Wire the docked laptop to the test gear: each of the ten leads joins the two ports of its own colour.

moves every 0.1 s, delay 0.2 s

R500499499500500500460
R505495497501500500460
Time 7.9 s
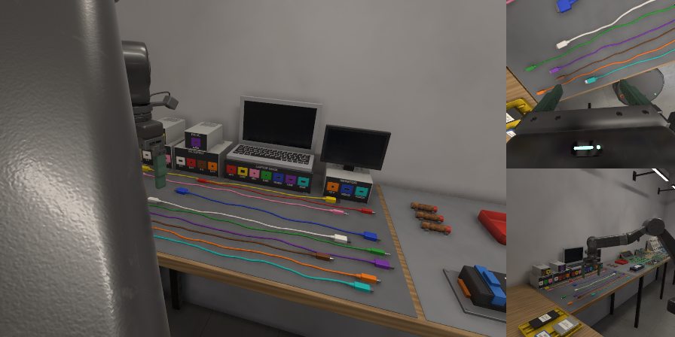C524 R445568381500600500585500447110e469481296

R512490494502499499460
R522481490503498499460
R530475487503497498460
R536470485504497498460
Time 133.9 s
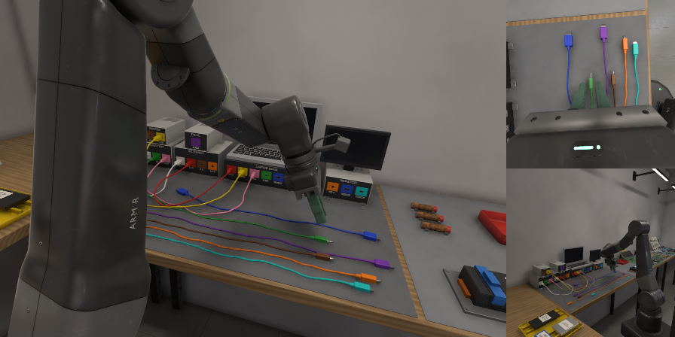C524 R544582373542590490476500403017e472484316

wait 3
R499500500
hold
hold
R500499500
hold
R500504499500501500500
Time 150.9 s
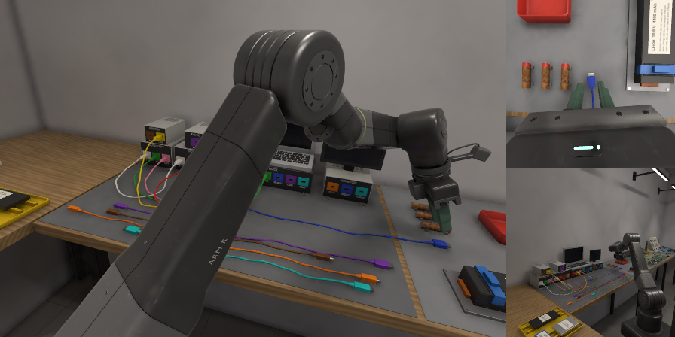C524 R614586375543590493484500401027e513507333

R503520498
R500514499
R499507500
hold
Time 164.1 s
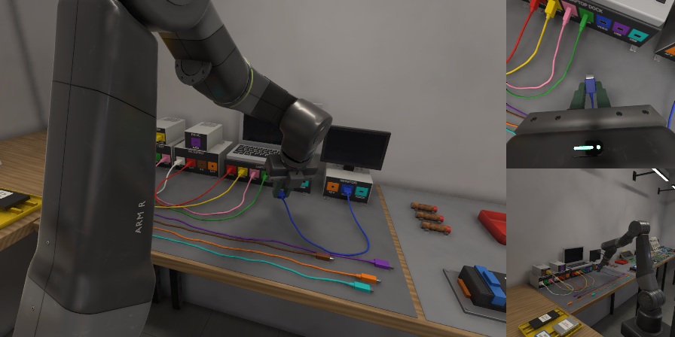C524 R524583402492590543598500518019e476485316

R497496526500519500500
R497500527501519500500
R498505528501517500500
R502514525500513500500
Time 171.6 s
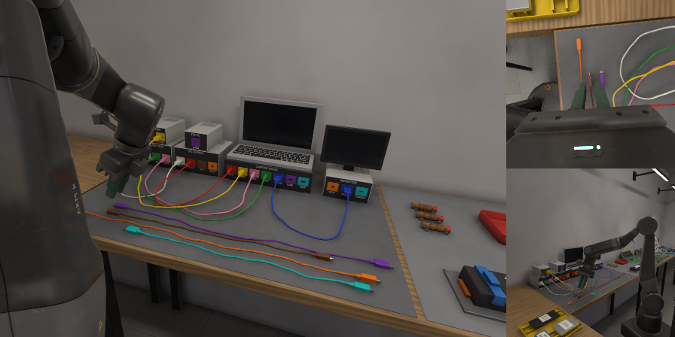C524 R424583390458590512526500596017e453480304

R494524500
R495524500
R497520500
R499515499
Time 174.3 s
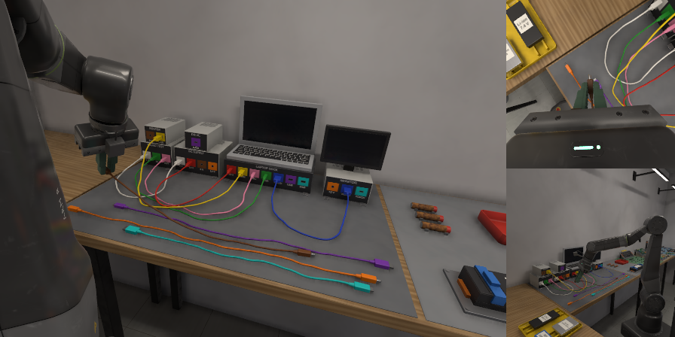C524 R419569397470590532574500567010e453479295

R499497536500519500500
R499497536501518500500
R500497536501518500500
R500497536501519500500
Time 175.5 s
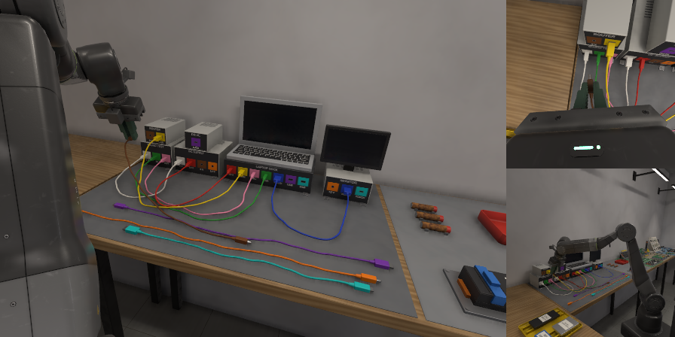C524 R417565444505590543599500489010e435493334

R507510520501507500500
R506503515
R503499508
R501499502
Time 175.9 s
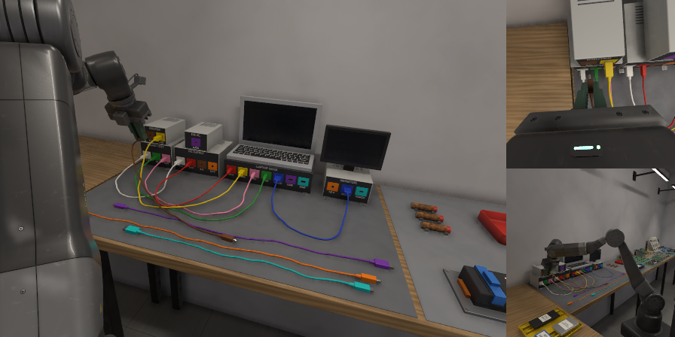C524 R419570455512590542596500473010e433499344

hold
hold
hold
hold
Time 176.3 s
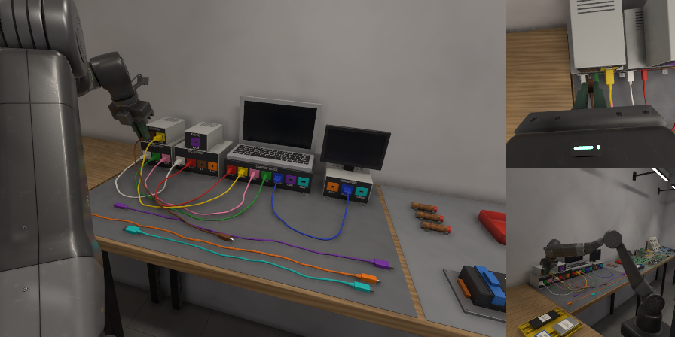C524 R419570457512590542596500474010e433499344

R500498498
hold
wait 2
R501499503
R502499507
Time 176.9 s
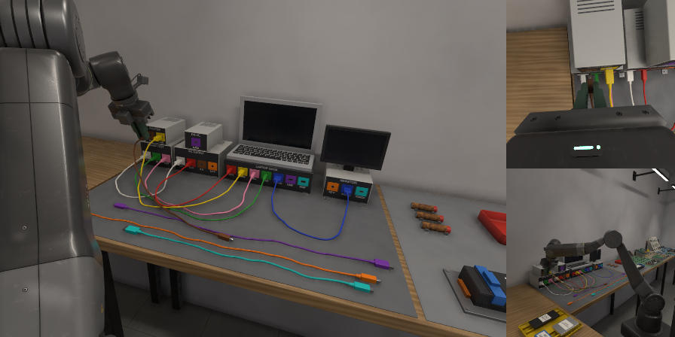C524 R419570457512590542596500474010e433499344

R503499508
R504499507
hold
hold
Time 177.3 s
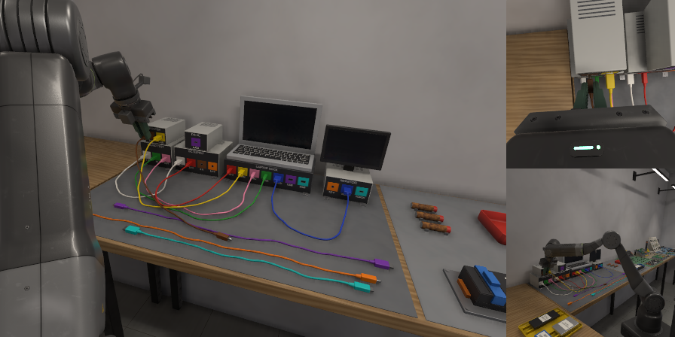C524 R420570459512590541596500474010e432501346

hold
R502498505
R503498508
R503498509
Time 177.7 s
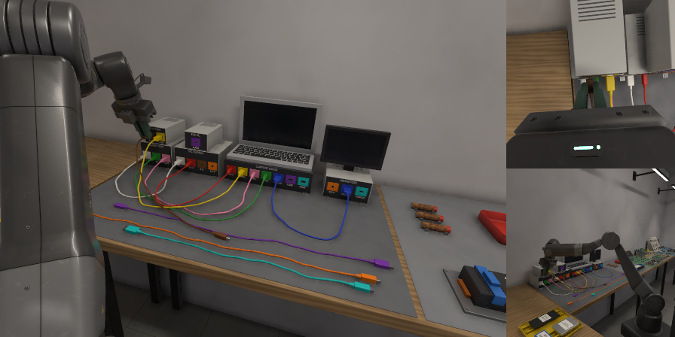C524 R420570460511590541597500474010e432502347

R503498508
R503499508
hold
R503499508503500500500
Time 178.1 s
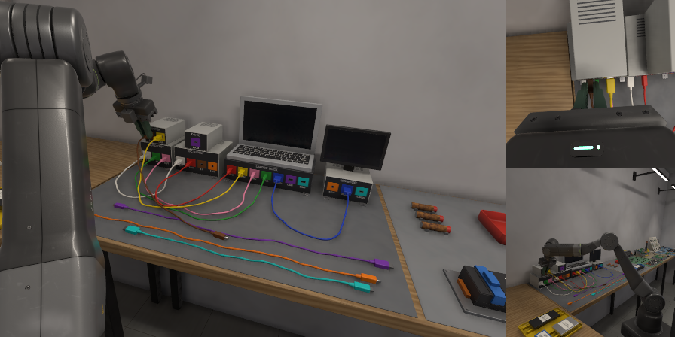C524 R420570461511591540596499473010e432503349

hold
R503499507
R502499503
R501499498
hold
R501498498
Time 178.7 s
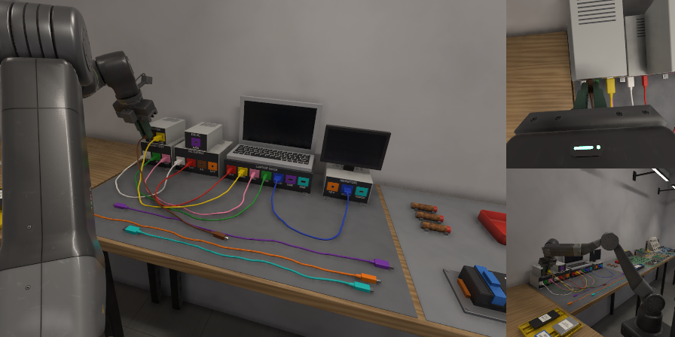C524 R420570461511591541596500473010e432503349

R501498498
hold
R501498498500500500510
R501498498500500500508
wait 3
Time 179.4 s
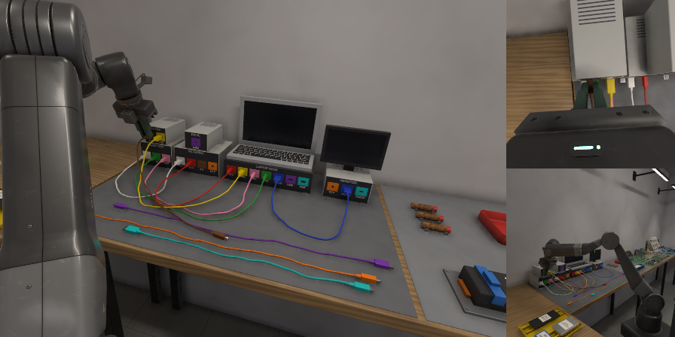C524 R420570461511590542597500474010e433502347

hold
R499498498
R498491494
R497483488
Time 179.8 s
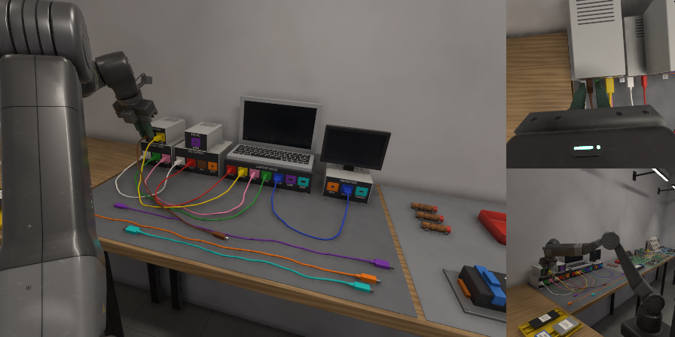C524 R420570461511590542596500474018e433502347

R494478476
R493478465500502500500
R504484459500507500500
R517493459500513500500
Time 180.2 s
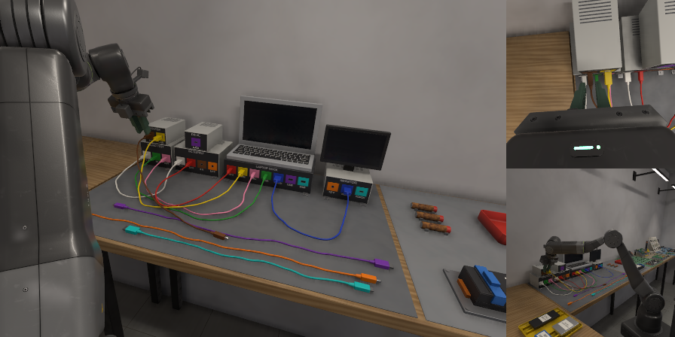C524 R418563454511590542596500473018e434495338

R526499462500516500500
R529500464499517500500
R531501465499518500500
R531501466500519500500
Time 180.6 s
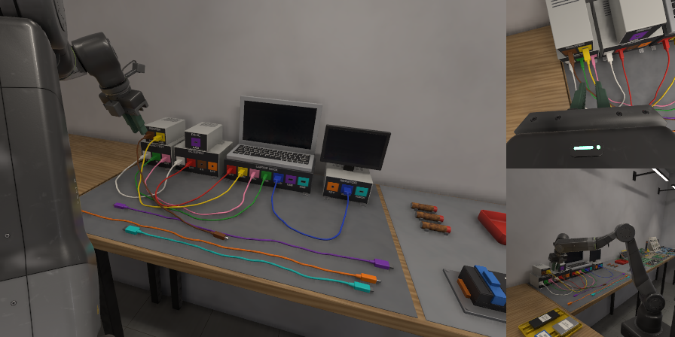C524 R426560437519590539589501455018e439488325

R531501466500518500500
R531500465499518500500
R531500465499518499500
R531501466500518500500
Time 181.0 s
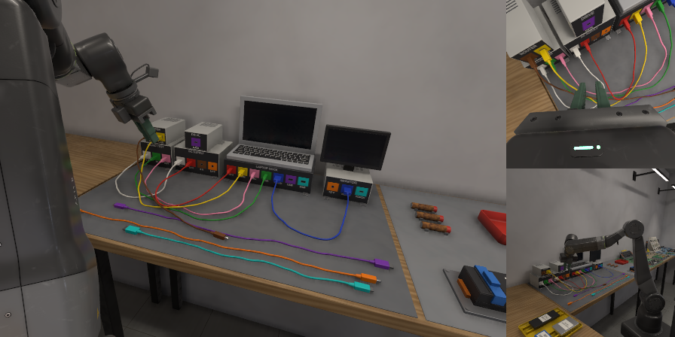C524 R439561424528590534576501435018e443485318

R531501466500518500500
R531500465499518500500
R531501465499518500500
R531501466500518500500
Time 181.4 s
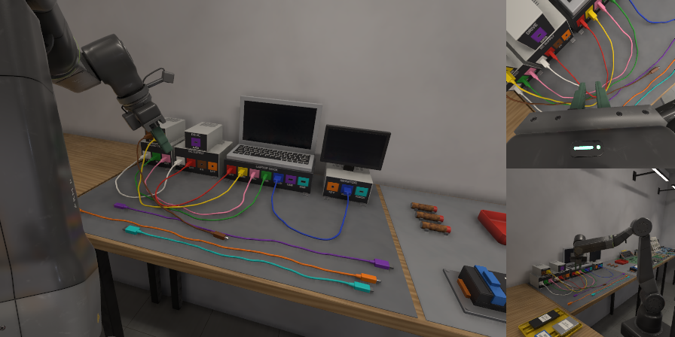C524 R454561408537590523552500415018e450481307

R531501466500518499500
R530501466500518499500
R530500465499518500500
R530501466499518500500
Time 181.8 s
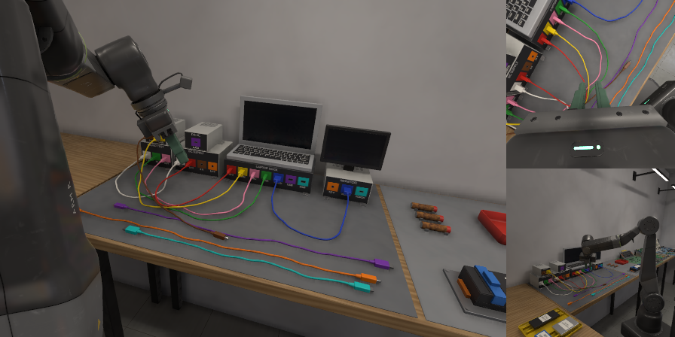C524 R468562393542590512527500404018e454480299

R530503467500518500500
R527506470500518500500
R521516476500518500500
R514527484500518500500
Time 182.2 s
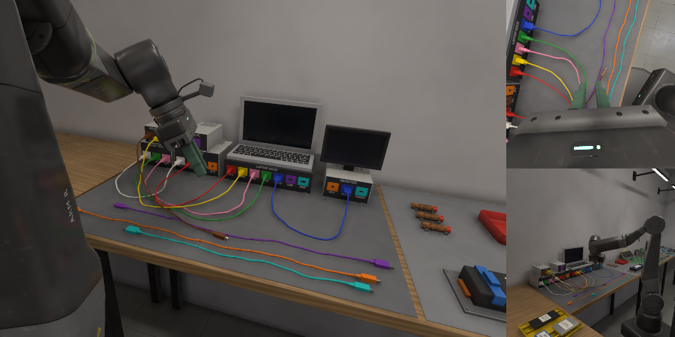C524 R481563379543590500500500400018e456479293

R509534490499517500500
R505535495499515500500
R503528497500511499500
R501519498500507500500
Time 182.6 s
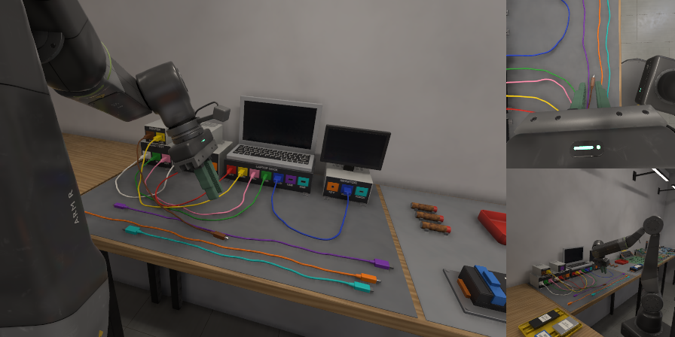C524 R487575373542590488474500404018e456480301

R500509498500504500500
hold
hold
hold
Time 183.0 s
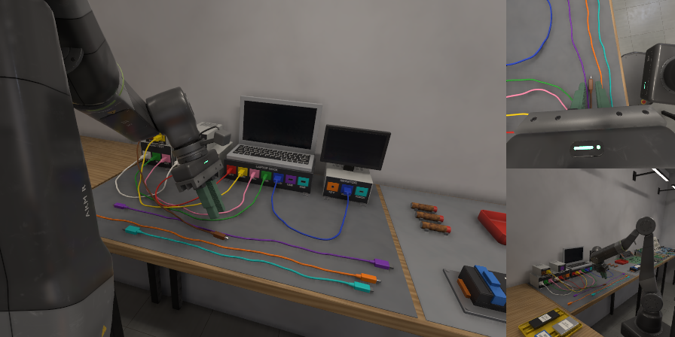C524 R488582372541590484464500407018e456480305

hold
R501500501
hold
hold
hold
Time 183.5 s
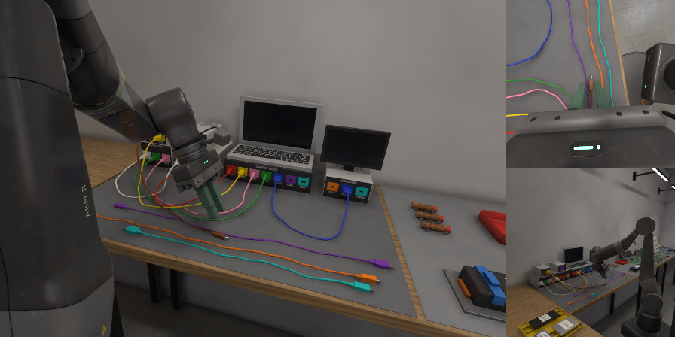C524 R488582373541590484464500407018e456480305

R500507499500503500500
R500516499500506500500
R501522499500507500500
R503524498500506500500
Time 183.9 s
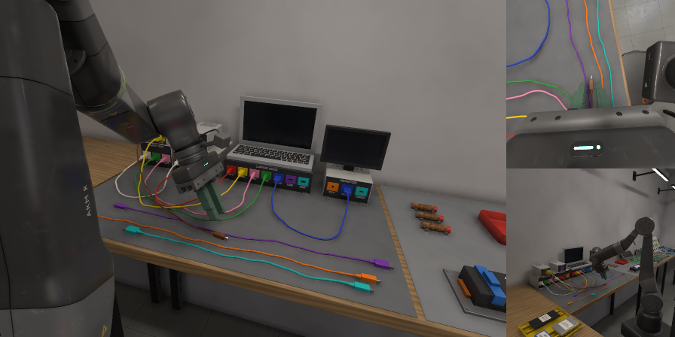C524 R488586373540590482460500408018e456481308

R503521498
R501515499
R500508499
hold
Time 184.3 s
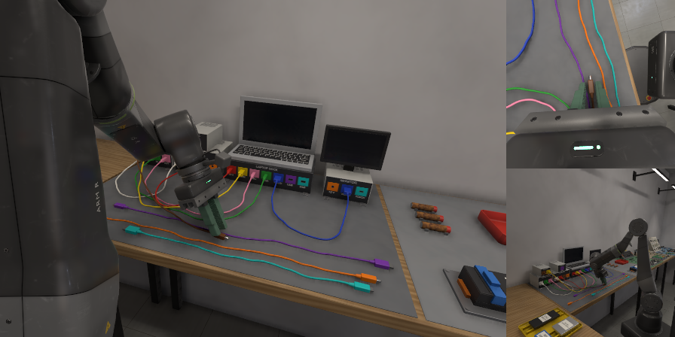C524 R489594372539590480455500411018e456482314

hold
R500500499500500500482
hold
hold
hold
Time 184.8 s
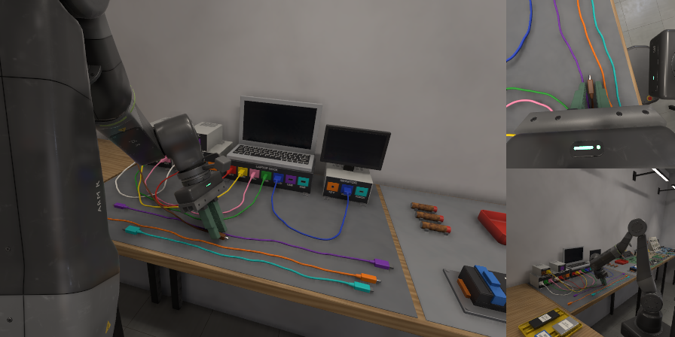C524 R489595372539590480455500410014e455483315

hold
hold
R500491499500497500500
R500481500500492500500
R499472503501487501500
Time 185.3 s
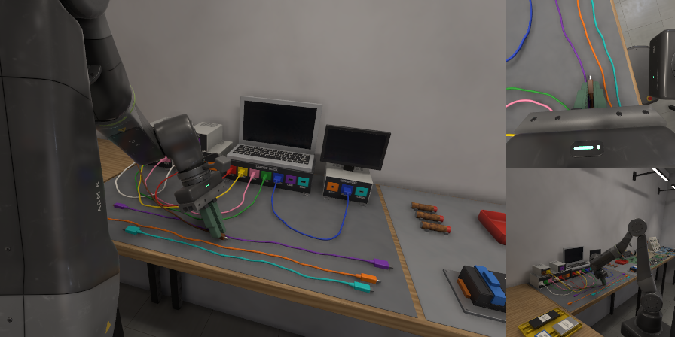C524 R489594372540590481457500410010e455482314

R497470507500484500500
R494478515500482500500
R491489523500481500500
R489496527500481500500
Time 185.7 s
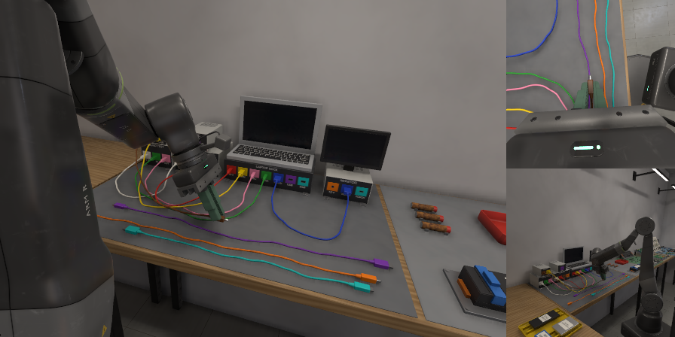C524 R488584374542590489475500403010e456481306

R489498528500481500500
R488499529501481500500
R488498529501481500500
R488498529500481500500
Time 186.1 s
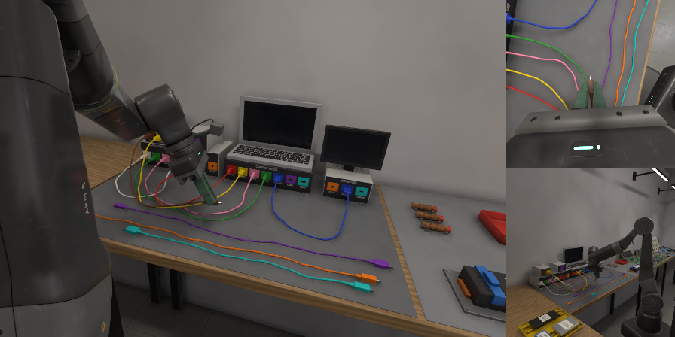C524 R482582388544590503508500400010e454481308

R488498528500481500500
R489498528501481500500
R489499528501481501500
R488498529500481501500
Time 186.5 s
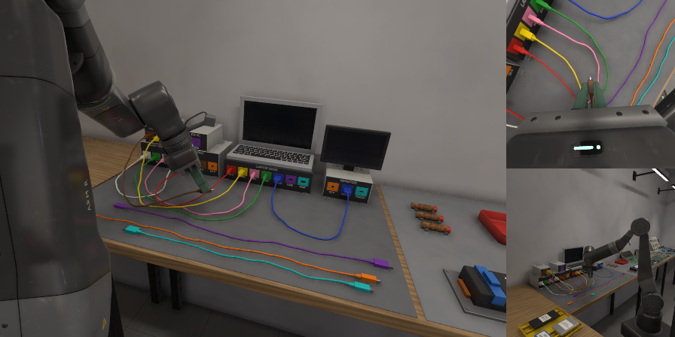C524 R477581399542590514533499406010e453482312

R488498528500481500500
R488498528501481500500
R488498528501481500500
R489498528500481500500
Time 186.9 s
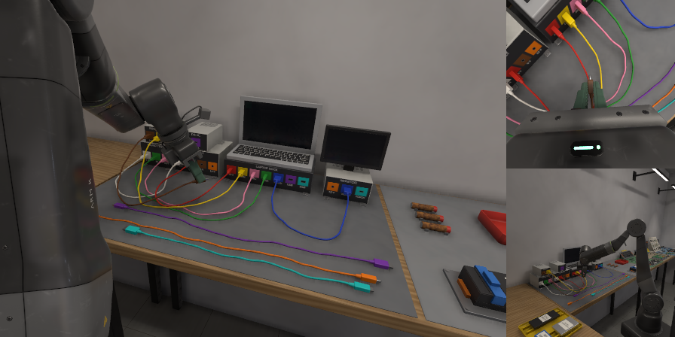C524 R470581414534590527562500421010e451484318

R489498529500481500500
R488498529501482500500
R489499528501482500500
R491502527500481500500
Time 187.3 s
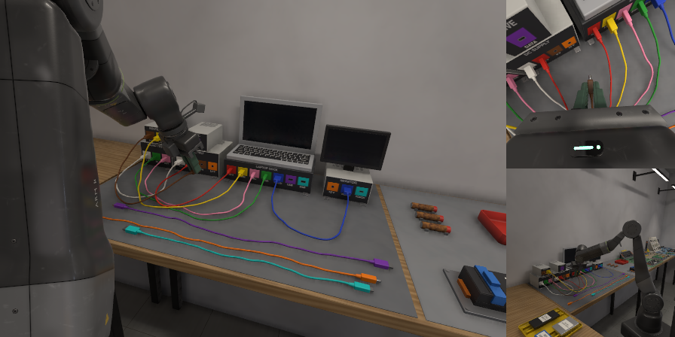C524 R465580425527590534579500439010e450485322

R494507527500481500500
R499514524500483501500
R504518521500487501500
R506513518501492500500
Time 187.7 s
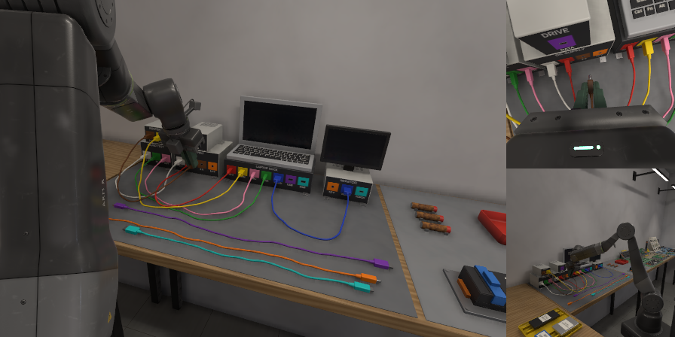C524 R461584438515590540594500466010e450490332

R505505515
R503500507
hold
hold
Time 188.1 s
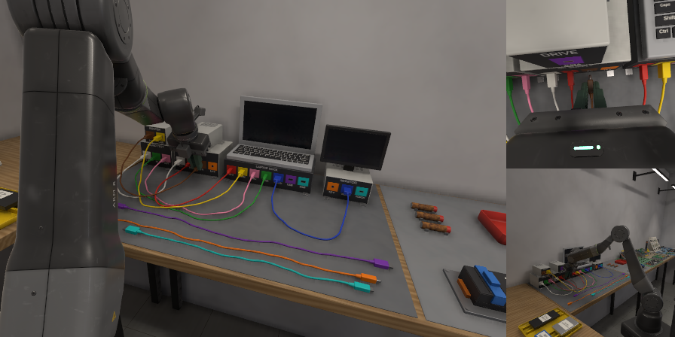C524 R463588445512590542596500473010e451493339

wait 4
R500498498
hold
hold
hold
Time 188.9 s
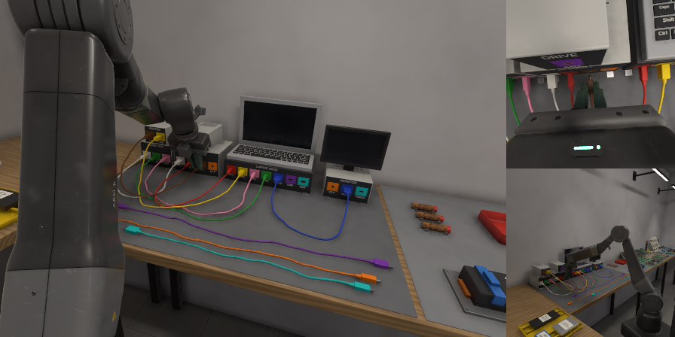C524 R463587445512590542596500473010e451493338

R502499503
R503499507
R504499508
R503499507
R503499505
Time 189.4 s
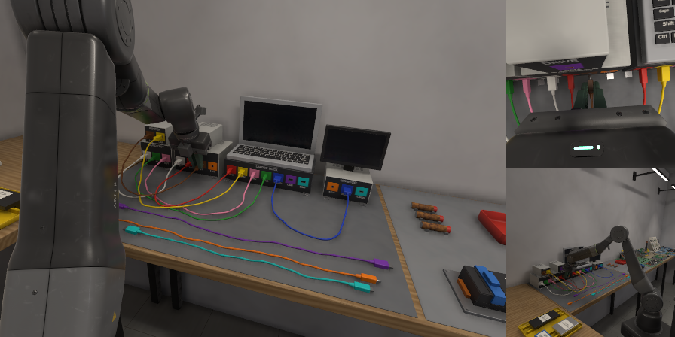C524 R464587447512590542596500473010e451494340

hold
R502499503
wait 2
R503499506
R504499508
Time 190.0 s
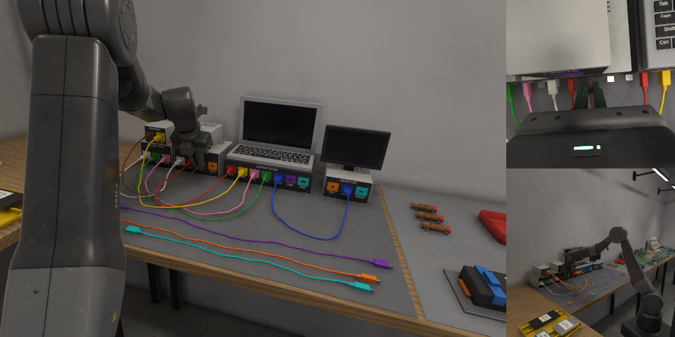C524 R464587448511591541596500473010e451494341

R504499510
R505499512
hold
hold
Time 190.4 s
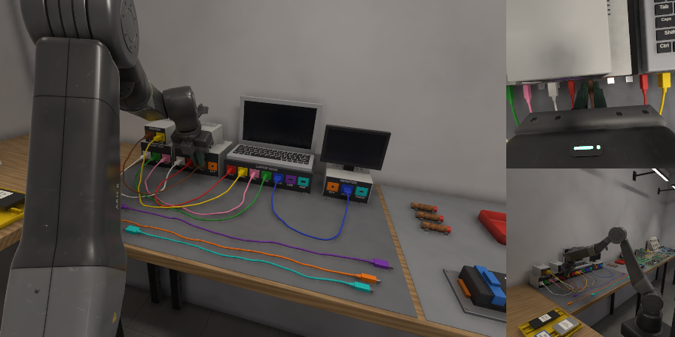C524 R464587449511591540596500473010e451495343

R502499503
R501499498
R500499497
hold
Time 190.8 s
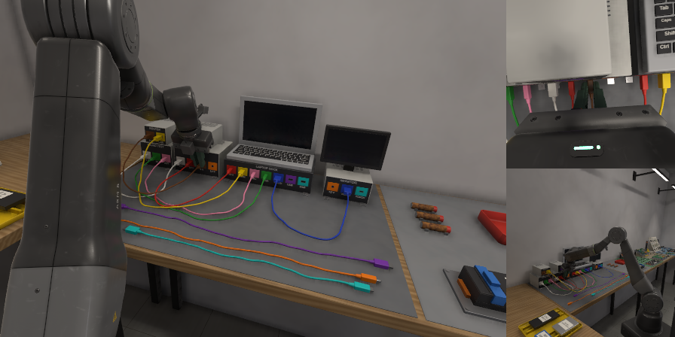C524 R464587449511590541596500473010e451495342

hold
R501499498500500500510
R501499498500500500508
hold
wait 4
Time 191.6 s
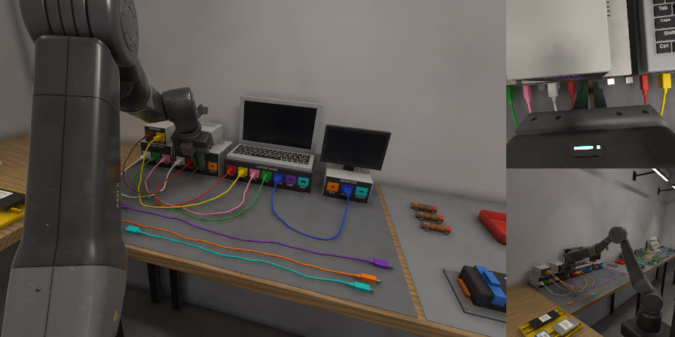C524 R464587449512590542596500473010e451494341

hold
hold
hold
R499494496
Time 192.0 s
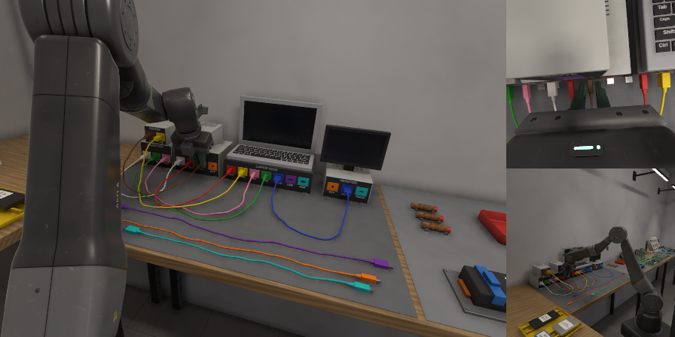C524 R464587449512590542596500473018e451494341

R498486491
R495479481
R492477468
R499481460500504500500
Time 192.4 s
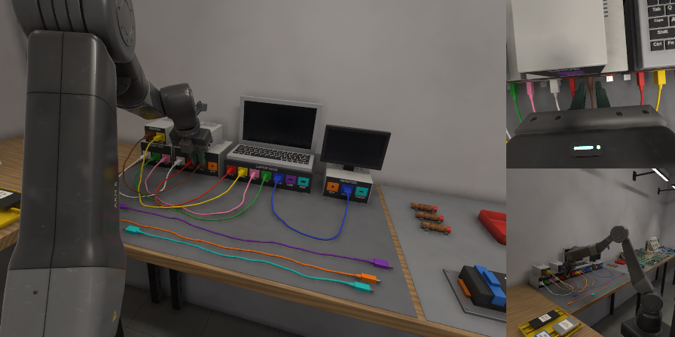C524 R463583445512590542596500473018e451492336

R516490457500510500500
R531497458499515500500
R538499460499518500500
R540500461500519500500
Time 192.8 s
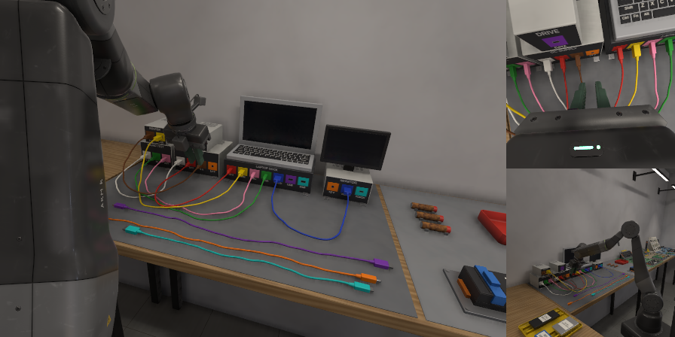C524 R469578427517590540592500461018e453485321

R540501461500519500500
R540501461500519500500
R540500462500518500500
R540500462500518500500
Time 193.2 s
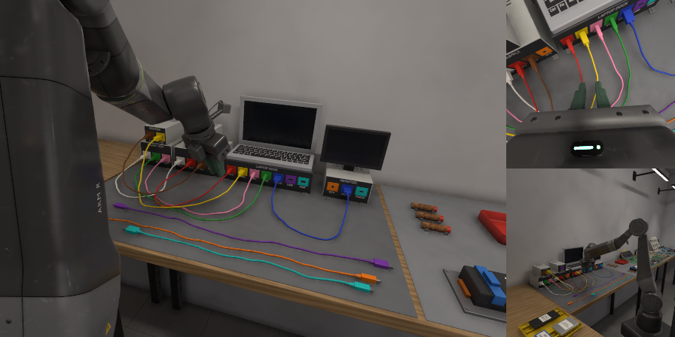C524 R485578413526590535579500439018e456482314

R540500462499519499500
R540501462499519499500
R540501462500519500500
R540501461500519500500
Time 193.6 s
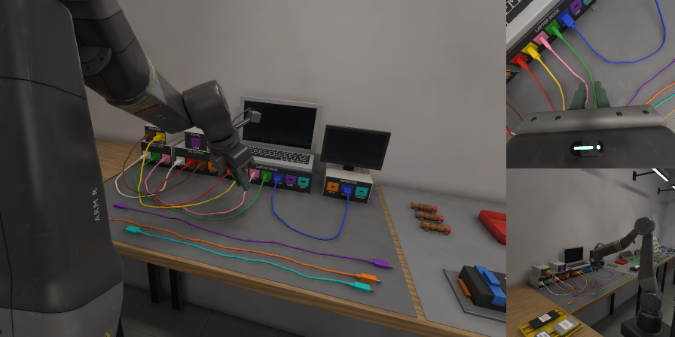C524 R503578397535590526559500419018e459481306

R540500462499518500500
R540500462499518499500
R540501462500519499500
R540501462500519500500
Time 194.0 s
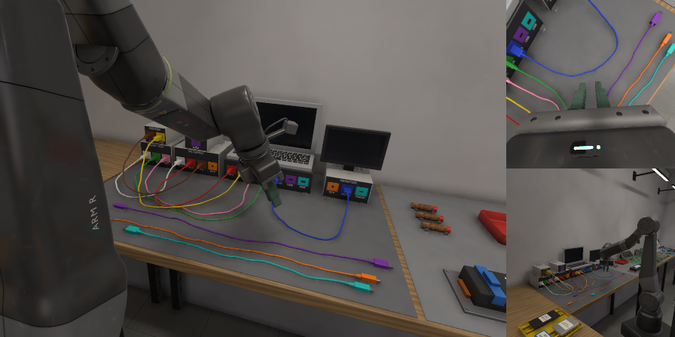C524 R523579379541590514531500405018e462480301

R540500462499519500500
R541501462499518499500
R540501463500518499500
R539502464500518500500
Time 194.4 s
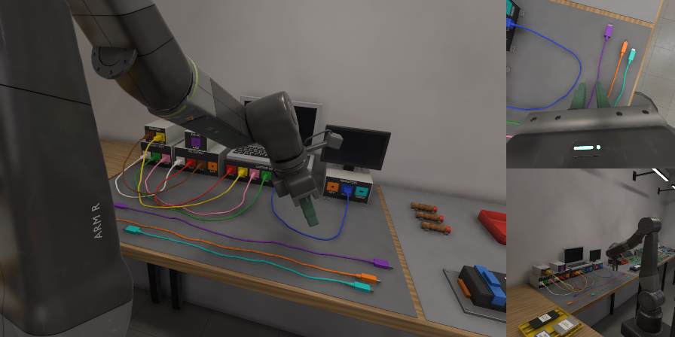C524 R542579362543590501503500400018e466480301

R537505466499517500500
R530507472499514499500
R521506480500510499500
R512504489500506499500
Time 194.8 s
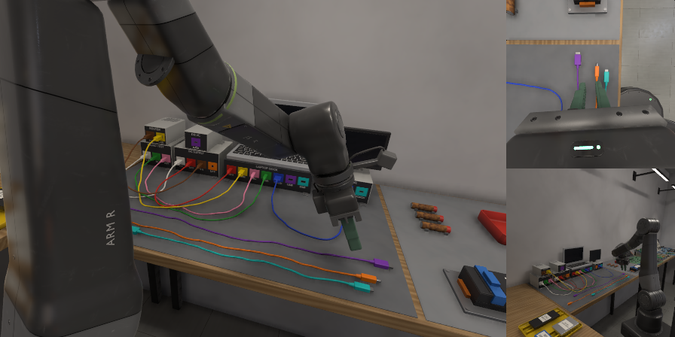C524 R556581350542590492480500402018e471481303

R505501496
hold
R499499500500500500500
hold
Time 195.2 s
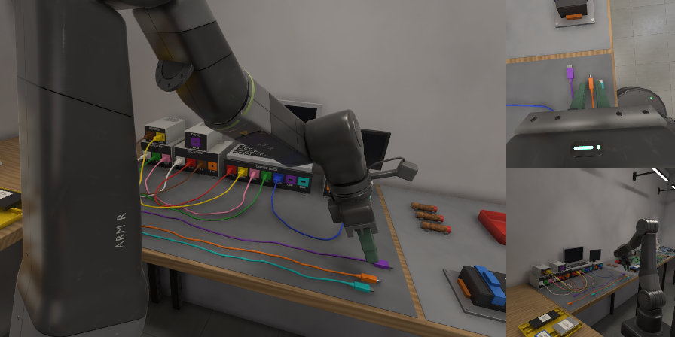C524 R561582346542590488473500404018e475482305

hold
hold
hold
R499500501
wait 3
R500509500
R501519499
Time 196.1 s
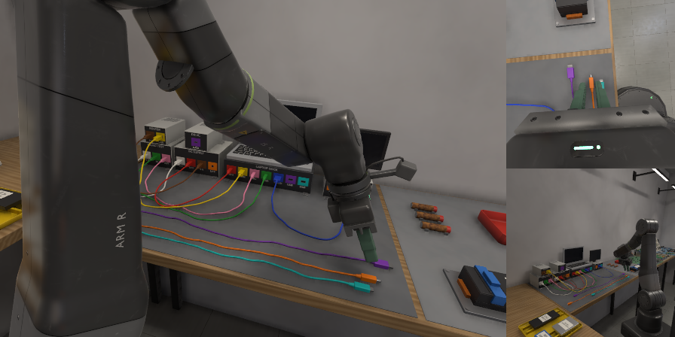C524 R561583346542590488473500404018e475482305

R503524499
R504524499
R502520499
R500514499
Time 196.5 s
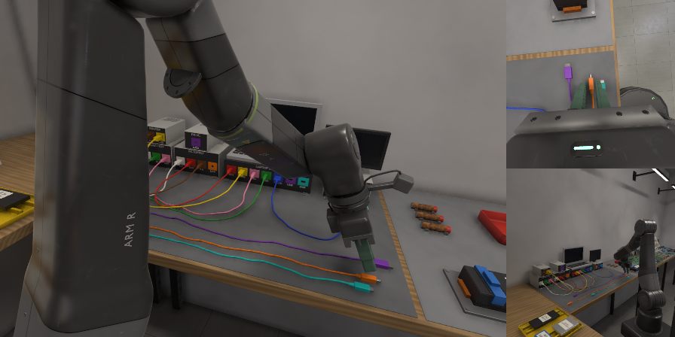C524 R562591346542590488473500404018e479484309

R499507499
hold
hold
R500500500500500500482
